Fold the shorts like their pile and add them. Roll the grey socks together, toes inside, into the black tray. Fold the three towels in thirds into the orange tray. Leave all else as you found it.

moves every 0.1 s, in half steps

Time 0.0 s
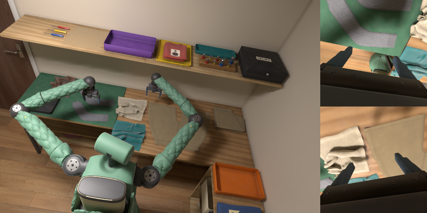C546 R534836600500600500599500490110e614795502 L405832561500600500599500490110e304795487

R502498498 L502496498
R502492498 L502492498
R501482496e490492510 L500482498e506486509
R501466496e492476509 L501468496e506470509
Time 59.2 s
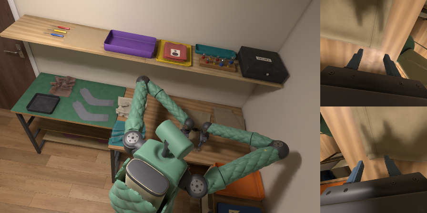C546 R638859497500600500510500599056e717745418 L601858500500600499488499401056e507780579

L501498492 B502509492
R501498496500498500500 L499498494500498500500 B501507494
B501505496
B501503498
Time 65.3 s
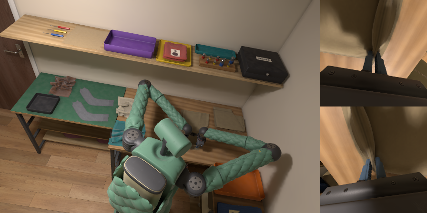C546 R638880501499600500510500599013e718763425 L603879504500600499490499401009e510794583

R501462516e491480506 L499464516502500500497
R500452520 L498452522500500500497
R499448526 L499448526500498500497e478466500
R500448531 L501448529500500500497
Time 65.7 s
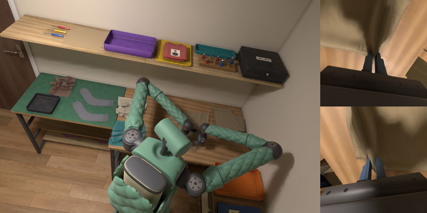C546 R639870506500600500510500599013e717757425 L603871509500600500490500400009e506787583

R502452531 L502450531500500500497
R503458529 L500460531500500500497
R503464527 L501464529500500500497
R501474518 L501474518500500500497
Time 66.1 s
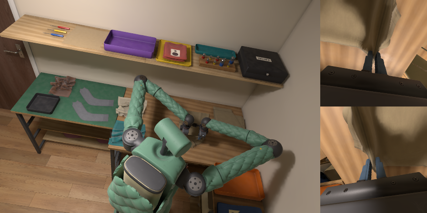C546 R639862513500600500510500599013e715754426 L604862515500600500490500401009e501782583

R500484512 L500484512502500500497
R501492506
L500496500500500500497
L498498498500500500497
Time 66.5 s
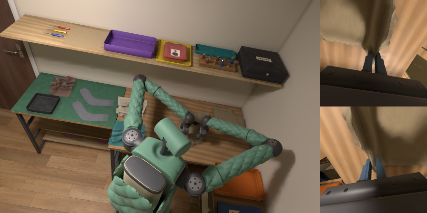C546 R640860515500600500510500599013e715753427 L604860517500600500490500401009e499781583

L498498498500500500497
hold
L498498500500500500497
L498498500500500500497
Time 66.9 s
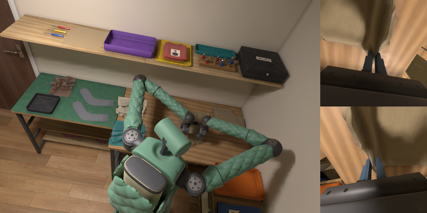C546 R640860515500600500510500599013e715753427 L604860517500600500490500401009e499781583

R500500498
hold
hold
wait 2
R499502494 L497502493
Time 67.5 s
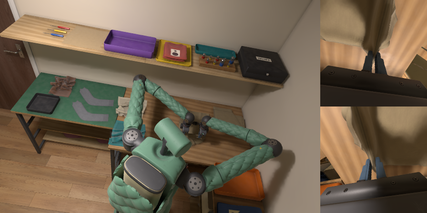C546 R640860515500600500510500599013e715753427 L604860517500600500490500401009e499781583

R498508487e499506504 L498506487
R498516479 L496516479
R499524471 L495526473
R498532465 L494534466e527520499
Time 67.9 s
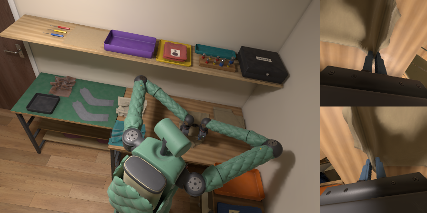C546 R639864511500600500510500599013e716754425 L603864513500600500490500401009e502784583

R497538463 L495538462
R497542463e507524503 L493540462502500500497
R496540465 L493542464
R498538469 L494540468500500500497
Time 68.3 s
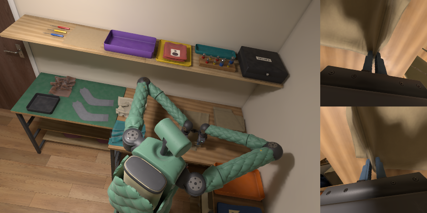C546 R639873503500600500510500599013e718758424 L603873506500600500490501401009e508788583

R497536473 L493536472500500500497
R497522483 L493524480
R498514487 L494514487
hold
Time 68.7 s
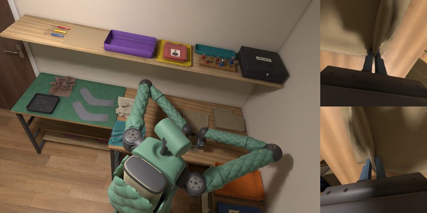C546 R638879499499600500510500600013e719762424 L602879502501600501490501401009e512793583

L496500497
hold
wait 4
R500498500500500498537
hold
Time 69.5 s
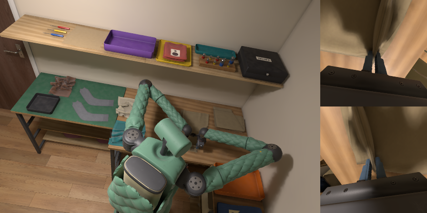C546 R638879499500600501510499600013e719762424 L602879502501600501490501401009e512793583

R500498498
hold
hold
hold
R498498498
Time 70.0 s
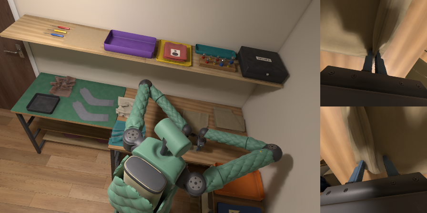C546 R639879499500600500510500600050e719762424 L602879502500600501490501401009e512793583

R497496493
R496492487
R497486485
R497478485
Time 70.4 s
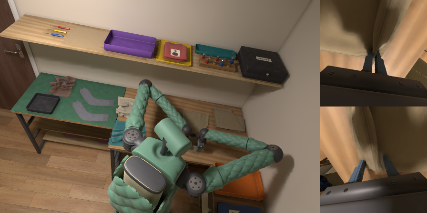C546 R638877496500600501510499600050e719762422 L602879502500600500490501401009e512793583

R496466489e498484489
R496458491e496478489
R495454493e498480487
R497456495e498484489
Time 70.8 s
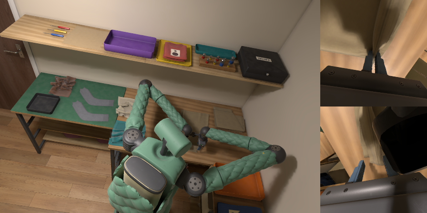C546 R638870495500600501510499600050e719757418 L602879502500600500490501401009e512793583

R496466497e499490494
R498480500e500498498
R498490502e499502504
R498496500
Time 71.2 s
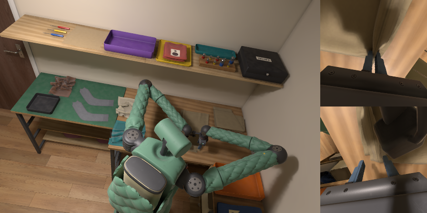C546 R638865495500600501510499600050e719754416 L602879502500600500490501401009e512793583

hold
hold
R494502499500500500526
R490508500
R486516501504500501500
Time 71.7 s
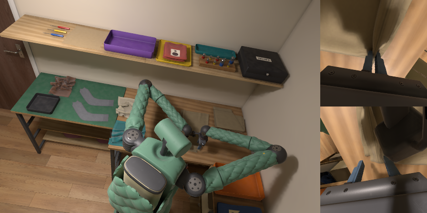C546 R637866495500600500510500600053e719755417 L602879502500600501490501401009e512793583

R484524501506500499500
R484530501508500500500
R487534502506500499500
R492536500504500499500e500524524
